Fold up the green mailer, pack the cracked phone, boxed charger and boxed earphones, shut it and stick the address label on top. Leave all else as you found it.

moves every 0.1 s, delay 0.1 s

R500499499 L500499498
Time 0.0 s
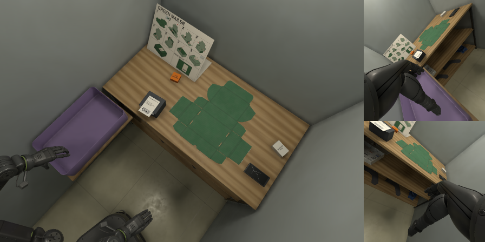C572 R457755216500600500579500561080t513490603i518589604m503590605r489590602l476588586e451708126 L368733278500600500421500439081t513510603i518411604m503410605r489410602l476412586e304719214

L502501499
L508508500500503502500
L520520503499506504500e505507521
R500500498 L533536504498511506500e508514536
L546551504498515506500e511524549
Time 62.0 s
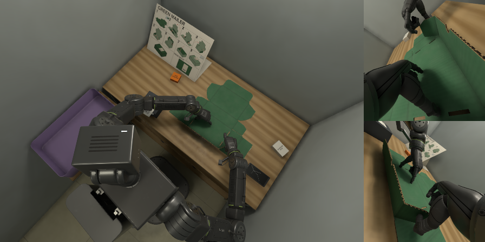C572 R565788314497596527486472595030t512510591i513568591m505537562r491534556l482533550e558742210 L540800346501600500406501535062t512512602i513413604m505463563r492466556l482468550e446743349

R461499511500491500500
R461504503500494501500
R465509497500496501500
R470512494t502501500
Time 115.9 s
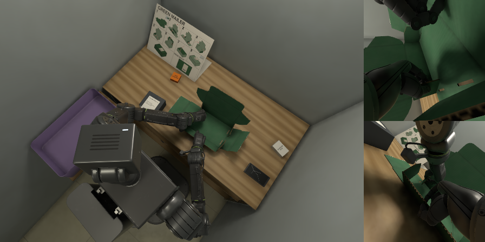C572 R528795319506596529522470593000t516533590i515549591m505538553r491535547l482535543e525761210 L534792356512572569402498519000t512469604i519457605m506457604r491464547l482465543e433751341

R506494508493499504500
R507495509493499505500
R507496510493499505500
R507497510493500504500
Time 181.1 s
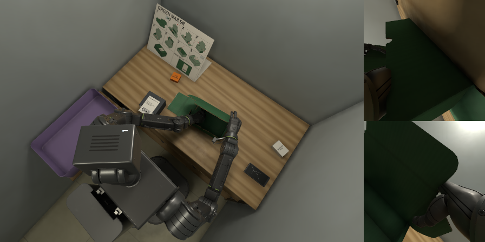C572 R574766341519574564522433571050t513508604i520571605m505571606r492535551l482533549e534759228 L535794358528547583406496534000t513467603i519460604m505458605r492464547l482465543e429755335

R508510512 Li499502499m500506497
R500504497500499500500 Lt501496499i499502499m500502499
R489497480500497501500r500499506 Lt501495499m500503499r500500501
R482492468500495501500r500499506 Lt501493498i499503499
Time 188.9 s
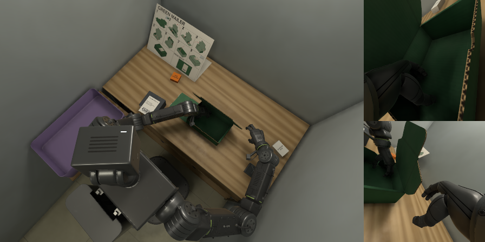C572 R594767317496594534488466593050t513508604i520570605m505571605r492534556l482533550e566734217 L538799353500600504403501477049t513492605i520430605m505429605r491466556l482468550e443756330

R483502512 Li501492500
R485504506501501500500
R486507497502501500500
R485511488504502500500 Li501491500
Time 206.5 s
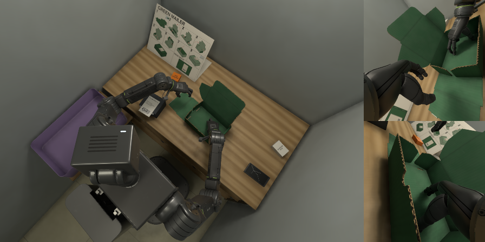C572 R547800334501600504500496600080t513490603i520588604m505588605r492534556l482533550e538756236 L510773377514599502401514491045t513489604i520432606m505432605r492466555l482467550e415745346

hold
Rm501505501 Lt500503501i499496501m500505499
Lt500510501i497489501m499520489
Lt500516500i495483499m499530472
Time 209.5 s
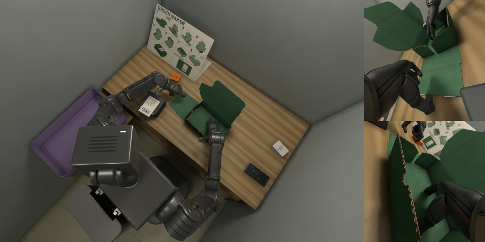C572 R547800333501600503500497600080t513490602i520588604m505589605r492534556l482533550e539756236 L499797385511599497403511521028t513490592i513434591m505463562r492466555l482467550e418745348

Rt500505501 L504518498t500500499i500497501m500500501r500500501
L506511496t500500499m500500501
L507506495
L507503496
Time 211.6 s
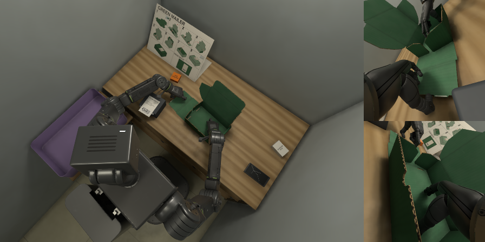C572 R547800333501600503500497600080t512490603i520588604m505589605r492534556l482533550e539756236 L502799383510599498403510523030t512491591i513432592m505463563r492466556l482467550e419745347

Rt502505501 L511483492t504496498
L512483491
L512485491
L505488498t504496498
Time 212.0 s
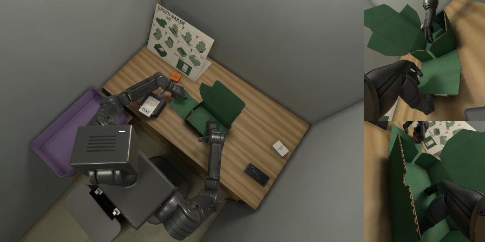C572 R547800333502600503500497600080t512490603i520588604m505589605r492534556l482533550e539756236 L504792380510600498403510523029t513489591i513432592m505463563r492466556l482467550e418744348

Rt502504501 L496492507498500499500
L490500514493499497500
L489510516487499495500
L490518515484499492500t500501499
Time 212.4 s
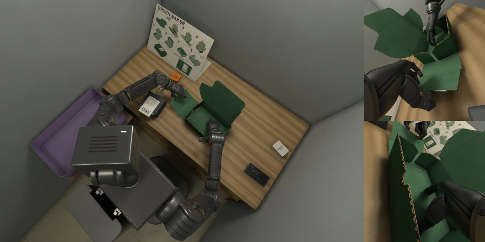C572 R547800333501600503500497600080t513490603i520588604m506589605r492534556l482533550e539756236 L502791383513599492403514522026t516486590i513432592m505463563r492466556l482467550e417743349

L491524513483499491500t498503500
Rm500506501 L494526509487498490500t498503501
Rt500504501 L497526505492498490500t498503501
L504519498496498493500
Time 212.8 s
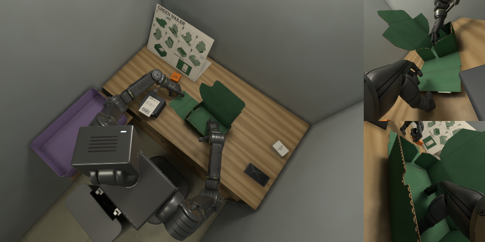C572 R547800333501600503500497600080t513490603i520588604m506589605r492534556l482533550e539756236 L499799385524594476406529517029t514489590i513432592m505463563r492466556l482467550e423746348

Rm500506501 L510511492499499496500t499501500
L513503488504501499500
L511497489510502501500
L507491491514503502500
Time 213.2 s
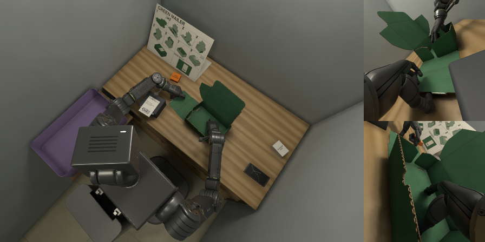C572 R547800333501600503500497600080t513490603i520588604m505589605r492534556l482533550e539756236 L503801382527594479407531518029t513490591i513432592m505463563r492466556l482467550e423748345

L505485493516503502500
L507475492513502503500
L511466489508501504500
L516461486503501504500
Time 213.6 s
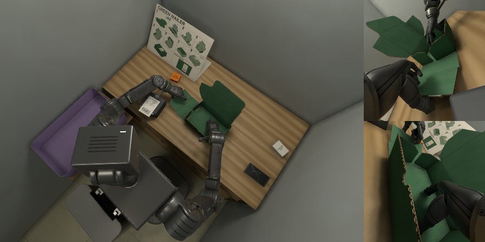C572 R547800333501600503500497600080t513490603i520588604m505589605r492534556l482533550e539756236 L504793379523597494406524525030t513490591i513432592m505463563r492466556l482467550e417747345

L520460483501501504500
L523463480
L525466478
L528470475499500499500
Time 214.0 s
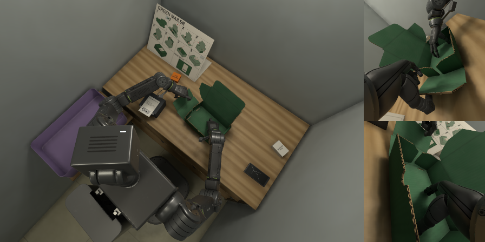C572 R547800333501600503500497600080t513490603i520588604m505589605r492534556l482533550e539756236 L511779372520598495406521526030t513490591i513432592m505463563r492466556l482467550e417745348

L531475472498500497500t500499500
L533481470498500496500
L534487469498500496500
L534495468499500495500
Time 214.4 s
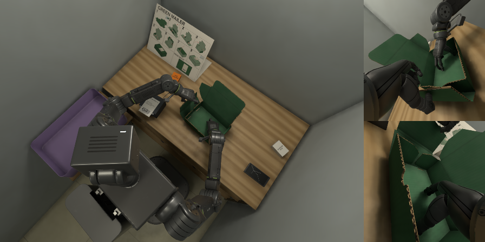C572 R547800333501600503500497600080t513490603i520588604m505589605r492534556l482533550e539756236 L521772362523597494406524526029t512489591i513432592m505463563r492466556l482467550e423746347

L534502468498500495500t501500500
L531511472498500494500
Rm500505500 L525518477498500494500
L512516490
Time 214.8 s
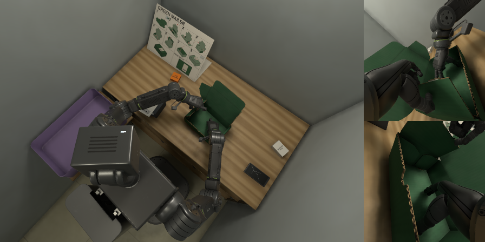C572 R547800333501600503500497600080t513490603i520588604m505589605r492534556l482533550e539756236 L532773351530595492408531525029t513489591i513432592m505463563r492466556l482467550e429750342

L498508504500500499500
L482498521500500502500e488495506
L470492534501500505500
L464488540501498506500
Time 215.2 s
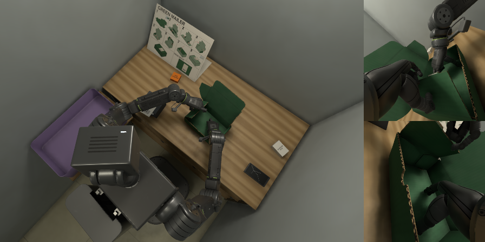C572 R547800333501600502500498600080t513490603i520588604m505589605r492534556l482533550e539756236 L528774356529595492408530525029t513489591i513432592m505463563r492466556l482467550e426750343

L464488541501497507500
L473485534501494506500
L486482523501491506500
Rm501504501 L496485513501492504500
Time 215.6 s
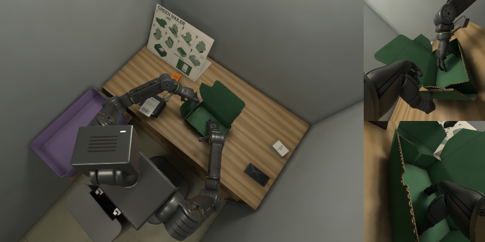C572 R547800333501600502500498600080t513490603i520588604m505589604r492534556l482533550e539756236 L517769367523597495405523520029t513489591i513432592m505463563r492466556l482467550e419745348

Rm501504502 L500492506
L501498503500498501500
hold
hold
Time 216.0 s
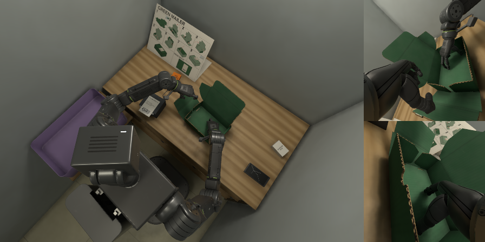C572 R547800333501600503500497600080t513490603i520588604m506589605r492534556l482533550e539756236 L517766368521598497404521516029t513489591i513432592m505463563r492466556l482467550e419744349

hold
Rm500504501
hold
L501503503
hold
Rt500504500
hold
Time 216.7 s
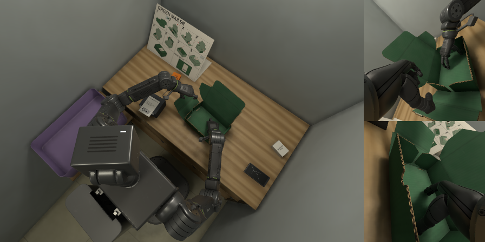C572 R547800333501600503500497600080t513491603i520588604m505589605r492534556l482533550e539756236 L517767368521598497404521516029t513489591i513432592m505463563r492466556l482467550e419744349

Rt500504501
Rt500505501
hold
Rt500504500
hold
Rt500504501
Rt500505501
hold
Rm500503501
hold
hold
hold
hold
hold
Rm500502502
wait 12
Rm501501501
hold
hold
Rm501501502
hold
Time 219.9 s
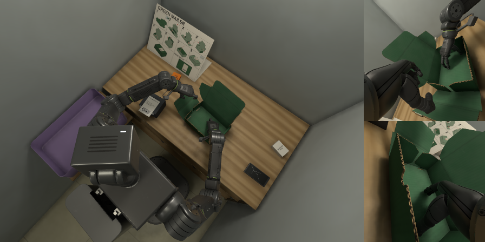C572 R547800333501600503500497600080t513490602i520588604m506589605r492534556l482533550e539756236 L517767368521598497404521516029t513489591i513432592m505463563r492466556l482467550e419744349

hold
Rm500501502 Lt501503505i500496506m500500507
Lt502509511i502488512m499492525
Lt501516512i504483511m499468539
Lt499516508i506485506m500450534
Lt499512502i505492501m501460518
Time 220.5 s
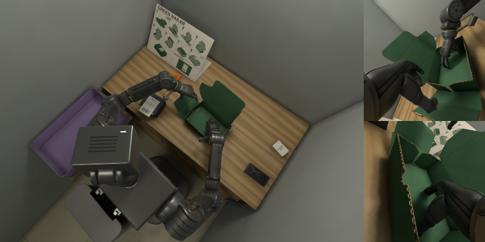C572 R547800333501600503500497600080t513490602i520588604m505589605r492534556l482533550e539756236 L517767368521598497404521516067t514504604i517413604m504436603r492466556l482467550e419744349

Lt498505500m501476502
Lt499503499m501490499
Rm500500502
Rt499505501
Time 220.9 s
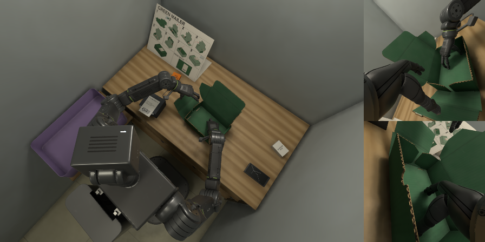C572 R547800333501600503500497600080t513490602i520588604m505589605r492534556l482533550e539756236 L517767368521598497404521516081t513510603i520411604m505411605r492466556l482467550e419744349

Lt500496501i500503501m500501500
L496502504500501500500t500489501i500510501m500507500
L488502509500502500500t500485501i500515501m500512500
L474503516500504499500t500491500m500512500
Rm501500503 L460504524499506499500t500495500i500504500m500505500
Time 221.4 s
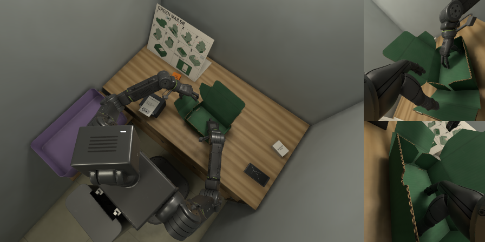C572 R547800333501600503500497600080t513490602i520588604m505589605r492534556l482533550e539756236 L514767370521598497404521517064t513498604i520423605m505420605r492466556l482467550e416743349

L450505530499508498500t500498500i500502500m500505500
L446506533499509498500t500494500i500502500m500501500r500500499
L455518528499508499500t500499500i501500500
L471534519t500498500i501500500m500501500
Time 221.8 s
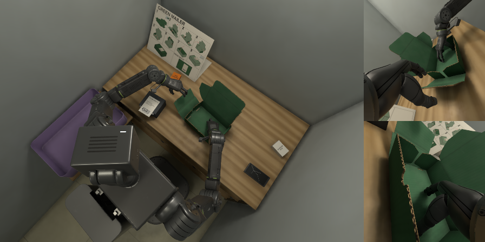C572 R547800333501600504500496600080t513490602i520588604m505589606r492534556l482533550e538756236 L497768379523597494406524526055t513494604i520427605m505425605r492466555l482467550e405738350

L489541507500503500500t500501500i500499500m500501500
Rt500505501m501500501 L503535498500503501500t500503500i500498500m500499500
L513516489500504501500t500506500i500496500m500496500
L521495482500505502500i500496500
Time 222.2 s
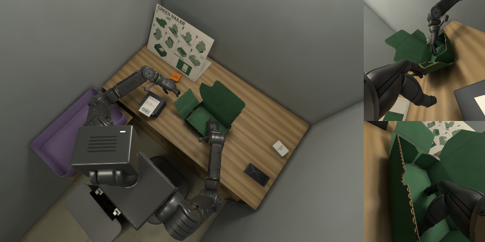C572 R547800333501600504500496600080t512490602i520588604m505589606r492534556l482533550e538756236 L493780381523597493408524530057t513495604i520425605m505425605r492466555l482467550e406741348

L526483477500506501500t500504500i500497500
L530480474500506500500
L532485473499507498500
L534489472498507496500
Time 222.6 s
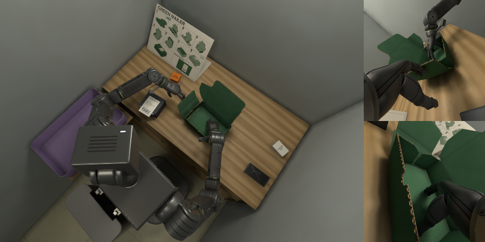C572 R547800333501600503500497600080t513490602i520588604m505589605r492534556l482533550e539756236 L501775373522597491410524536065t513500604i520422605m505422605r492466555l482467550e411742349

L535497472497510494500m500499500
L536505474495514491500
L533515478494517490500
L528523484493518490500t500498500m500501500e533504502
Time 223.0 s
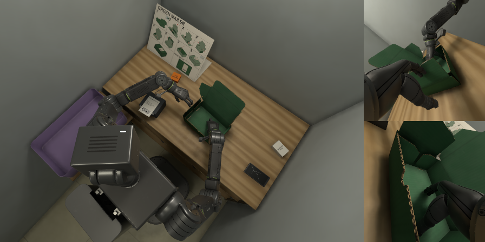C572 R547800333501600503500497600080t513490602i520588604m505589605r492534556l482533550e539756236 L513774363528595484417532546066t513500604i520422606m505421605r492466555l482467550e421745347

L522525489494517491500t500493500i500506500m500507500e529498507
L518523492495514493500t500488500i500511500m500512500e526494509
L513519495495510494500t500488500i500511500m500512500e522496506
L509516498495507495500t500489500i500512500m500510500e517498503
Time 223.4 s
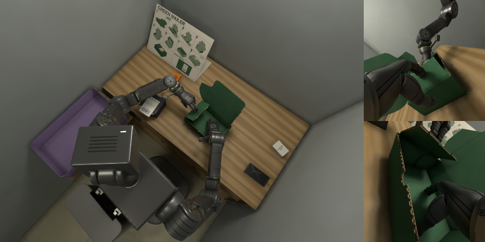C572 R547800333501600503500497600080t513490602i520588604m505589605r492534556l482533550e538756236 L520781358533590472432544558051t513492604i520428605m505429605r492466555l482467550e430744350

L505513500498504497500t500496500i500505500m500505500e510499502
L503510502501501502500t500497500i500505500m500505500
L502508502507500507500t500498500m500506500
L502508501512500513500t500494499i500505499m500505499
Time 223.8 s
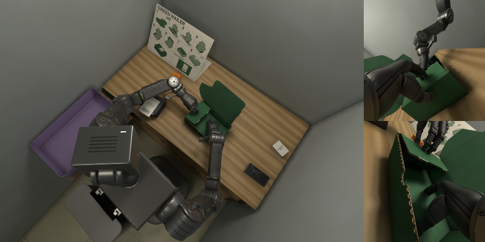C572 R547800333501600503500497600080t513490602i520588604m505589605r492534556l482533550e539756236 L522784357534588468436547561038t513485604i520436606m506433606r492466555l482467550e433744350

Rm500500502 L503508500515500516500t501481496i499511498m499511497r500500498l500500498
L503508500515500517500t501487497i499507499m500507498
L502509501515499516500t500495499m500504499r500500497l500500498
L502510502513499514500t500500501m500502500l500499499
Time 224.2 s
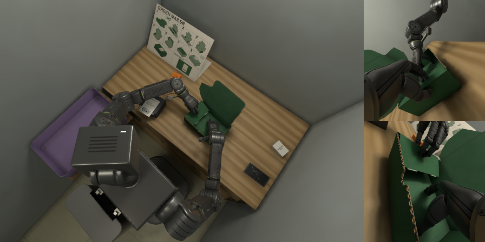C572 R547800333501600503500497600080t513490602i520588604m505589605r492534556l482533550e539756236 L522787357518597483430524567022t513475603i520442605m505440604r492466553l482467548e434741354

L501513503511500511500t500501501r500499499
L500514504507500508500
L499513504504500505500t500499499i500502500r500500501
hold
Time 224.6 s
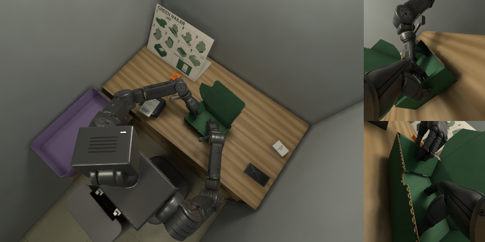C572 R547800333501600503500497600080t513490602i520588604m505589605r492534556l482533550e539756236 L522790357506600495427507568022t513476604i519442605m505441604r492466552l482466547e436740354

hold
L500503503500500501500t500499500
Lt500496499i500506499m500504499
Lt501495499r500500499
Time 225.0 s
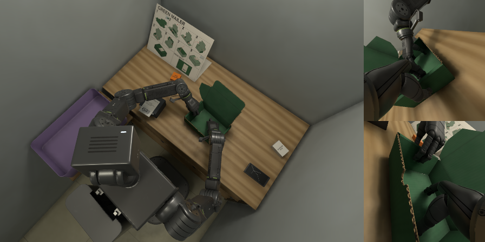C572 R547800333501600503500497600080t513490602i520588604m505589605r492534556l482533550e539756236 L521791358504600496427506568020t513474603i520442605m505441604r492466553l482466547e436740354

R501501502500500500500 L501501502t501494499i499507499m500505499
Lt501494499i499507499m500505499
Lt500494498i499508498m500506499l500500499
Rm500499500 Lt500491497m500506499r500499499
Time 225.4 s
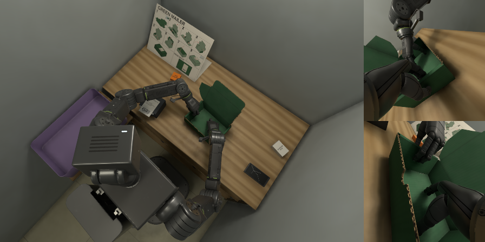C572 R547800334501600504500496600080t513492603i520588604m506589606r492534556l482533550e539756236 L522791358504600496427505568015t513472603i520445605m505444604r492466552l482466547e436739355

Rt499503500 Lt501489497i499508498
Lt501487496m499506498
Lt501486495i499509498m499507498
R499504498499500500500m500497500 Lt502485495i499510498m500508498r500500499
R499510495497500501500 L498501497t502484494i499511497l501500499
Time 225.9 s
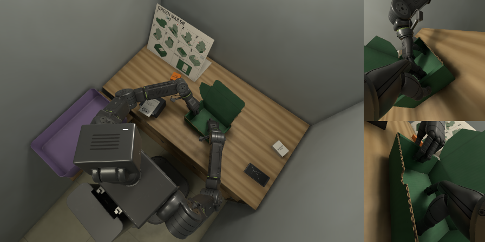C572 R547800334501600503500497600080t513493603i520588604m506590606r492534556l482533550e539756236 L522791358504600496427505568014t513471603i520446605m505445604r492465551l482466546e436739355

R499515494496500502500 L497501496500500499500t502482493m500509497
Rm500496500 L497501497498500498500t503480492i498512496m499510496
Rm499494501 L497500498496500496500t503478491i498513496m499511496
R500514495t501501501 L498499500495500495500t504477490
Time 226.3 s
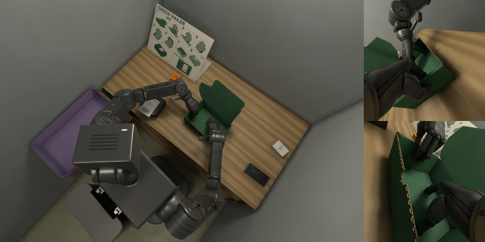C572 R547800334500600501500499600080t512494603i520589604m506592603r492534556l482533550e539756237 L521791358506600495427508568013t512471603i519446605m505446605r492465550l482466546e435740354

Rm499492503 L499499500495500495500
L499498500495500495500t504476489i499515495m500513495r500499499
Rt502501500m499492503 L499497499495500495500
Rm499491503 L499497499495500495500t504475488i498517494m500514493l500499499
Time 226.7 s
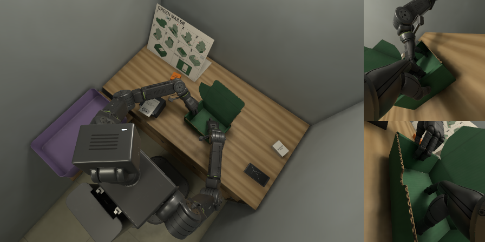C572 R547800334500600501500499600080t512494603i520588604m506592604r492534556l482533550e539756237 L521790358512599489428516567012t512470603i520446606m505445605r492465550l482466546e433741353

Rm499490503 L499496499495500495500t505472486i497518493m499516492
Rt502501501m499490504 L499496500495501495500t505471485i497518493m499516492r499500499
Rt503501501m499489504 L499496500495501495500t506470484i497518493m499516492
Rt503501501m499489504 L500496500t506469483i497519493m500517492l500500499
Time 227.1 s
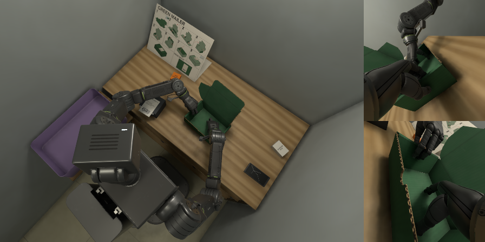C572 R547800334500600501499499600080t512493603i520588604m506591604r492534556l482533550e539756236 L521790358517597484429523567011t512470603i521447606m505446605r491465549l482465545e433742352

Rm499488504 L500496499498500498500t506468482i496520492r500500499
hold
Rt503501500 Lt506466480i496520491m496518491
Rm498488503 Lt507465479
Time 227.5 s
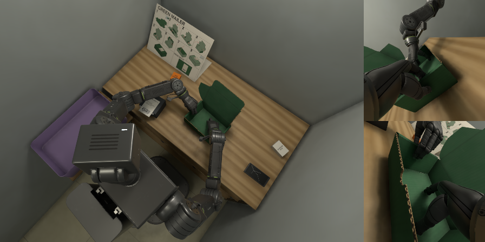C572 R547800334500600502499498600080t512493603i520588604m506591605r492534556l482533550e539756236 L521790358519597483429525566011t512471603i519448606m507447605r491465548l482465544e433742352

Rt504501500m498487503 Lt507464478i498521491m497518490
Lt508463477r500499499
Rm498486503 L501497501499500499500t508462476m501519490l500500499
L501496501498500498500t509462475i500522490m499519489
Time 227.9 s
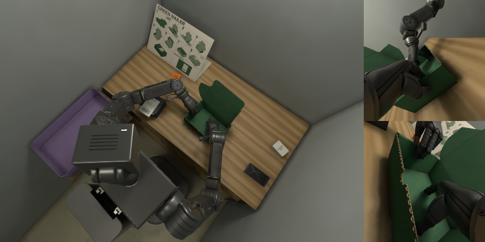C572 R547800334500600502499498600080t512493603i520588604m506591605r492534556l482533550e539756236 L521790358519597482430526566010t511471603i516448605m504447605r491464548l482465544e433742352

Rm498485503 L501496502497500496500
Rt505501501 L502495502496500495500
Rm498485503 L501494501495500495500
Rm498484502 L501494501495500495500
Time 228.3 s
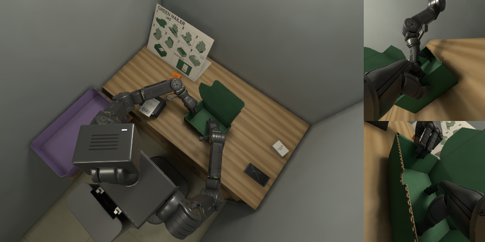C572 R547800334500600502499498600080t512492603i520588604m506590605r492534556l482533550e539756236 L521790358523595478431532565010t513471603i519448606m506448605r491464547l482465543e433743351

L501494501496499496500
L501494500
hold
Rt506502500 Lt507461474i497519491m498518490
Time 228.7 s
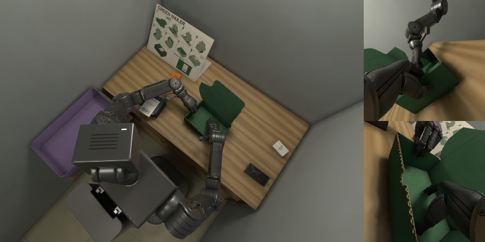C572 R547800334500600503499497600080t512492603i520588604m505589604r492534556l482533550e539756236 L521789358526593475432536564004t514468603i519452604m506451604r491464547l482465543e433743351

Rm499485503
Rt506503501
hold
R500515494
Rm499484504 L502496499501500501500
L502498499504500505500
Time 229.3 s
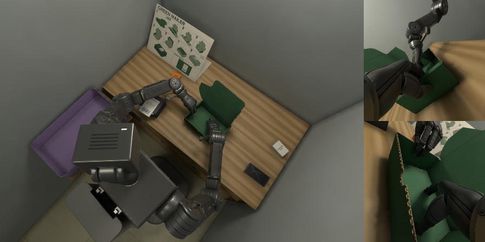C572 R547800334500600503499497600080t513492603i520588604m505589605r492534556l482533550e539756236 L521789358526593475432536564004t514468603i520452605m506452604r491464547l482465543e433743351

L503500498508500509500
Rt505502500 L503501498511500511500
L503503497512500512500
L503504498511500512500
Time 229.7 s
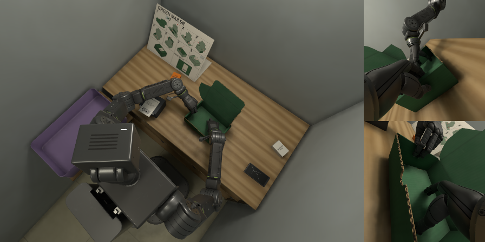C572 R547800334500600503499497600080t512493603i520588604m505590606r492534556l482533550e539756236 L521790358517597484429524567003t514468603i520453605m506452604r491464547l482465543e434741353

Rm499483502 L502506498510500512500
L502507498508500510500
L502507498507500508500i496517492
L501508499506500507500
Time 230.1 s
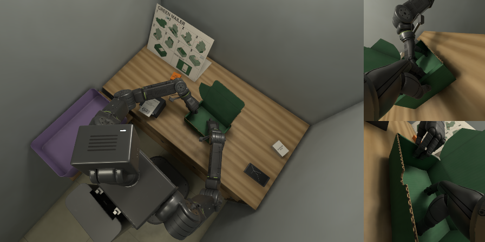C572 R547800334500600503499497600080t512493603i520588604m505590605r492534556l482533550e539756236 L521790358506600495427508568003t514468603i520453604m506452603r491464547l482465543e436740354

Rt505501500m500482502 L501508499505500506500
L501509499505500506500t506462475i496516493m499515492
L501510499505500506500
Rm500481502
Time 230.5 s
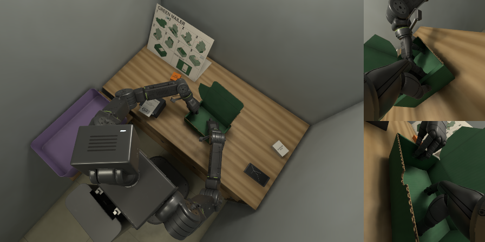C572 R547800334500600503499497600080t512493602i520588604m505590605r492534556l482533550e539756236 L521790358500600501427499569003t513469603i517453604m504453603r491464547l482465543e437739355

Lt506463476i501520490m501516492
Rt505501501
Rm500480501
hold
